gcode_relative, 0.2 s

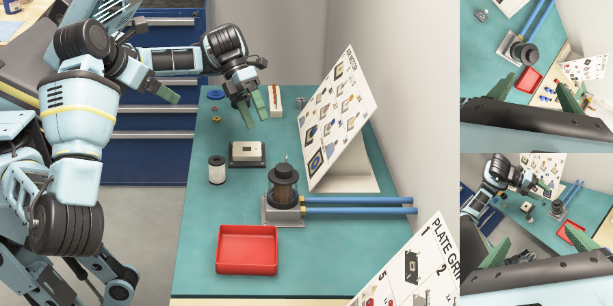R 338 -144 432, 35 65 -68, 84 -54 -9, 110. L 517 82 248, 46 -46 -76, 43 -64 64, 83. Base. Camera 678 -1134 925, -16 83 -53, 98 18 -1

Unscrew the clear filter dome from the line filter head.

T2 G91 G1 X11.8 Y-10.9 Z-17.7 A12.7 B1.2 C-13.2 S79.5
